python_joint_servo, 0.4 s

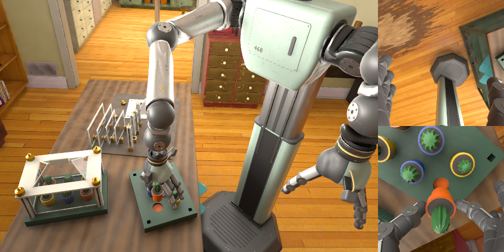R joints 86 4 -114 63 -67 6 42, 590 -26 120, 0 -1 -100, -34 94 -1, 36, tips 0 -28 145, 23 78 145, 0 25 146, -23 78 145. L joints 145 60 -140 116 -80 22 -110, 448 385 376, -1 0 -100, 40 -91 0, 126, tips 0 76 145, 23 -74 147, 0 -74 147, -23 -74 147. Torso joints 924. Base. Camera 931 440 847, -56 -56 -61, -74 67 6
right.servo_j([1.494, 0.062, -1.984, 1.095, -1.163, 0.113, 0.731])
right.gripper.move(0.036)
right.move_thumb(0.000, -0.028, 0.145)
right.move_index(0.023, 0.078, 0.145)
right.move_middle(0.000, 0.025, 0.146)
right.move_ring(-0.023, 0.078, 0.145)
left.servo_j([2.524, 1.055, -2.440, 2.025, -1.399, 0.377, -1.919])
left.gripper.move(0.126)
left.move_thumb(0.000, 0.076, 0.145)
left.move_index(0.023, -0.074, 0.147)
left.move_middle(0.000, -0.074, 0.147)
left.move_ring(-0.023, -0.074, 0.147)
torso.move(0.924)
base.move(0.000, 0.000, 0.000)

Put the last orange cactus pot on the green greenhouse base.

right.servo_j([1.426, 0.022, -2.015, 1.000, -1.111, 0.100, 0.688])
right.gripper.move(0.021)
right.move_thumb(0.000, -0.019, 0.142)
right.move_middle(0.000, 0.010, 0.142)
right.move_ring(-0.023, 0.079, 0.145)
left.servo_j([2.524, 1.056, -2.441, 2.025, -1.399, 0.377, -1.920])
